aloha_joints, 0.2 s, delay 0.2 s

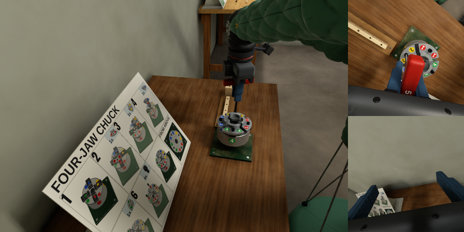R joints 56 76 3 131 -102 82 57, 552 -456 1308, 94 16 -29, 4 -93 -37, 110. L joints 133 18 -113 117 124 -68 89, 561 -88 993, 1 0 -100, -10 100 0, 15. Torso joints 480. Camera 711 543 1416, 6 -79 -61, -100 -2 -8
[2.315, 0.320, -1.974, 2.043, 2.164, -1.179, 1.559, 0.13, 0.980, 1.326, 0.050, 2.280, -1.785, 1.438, 1.003, 1.00, 0.480]

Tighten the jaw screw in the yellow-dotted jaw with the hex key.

[2.165, 0.369, -1.820, 2.043, 2.060, -1.308, 0.696, 0.00, 0.982, 1.327, 0.049, 2.279, -1.784, 1.438, 1.003, 1.00, 0.479]
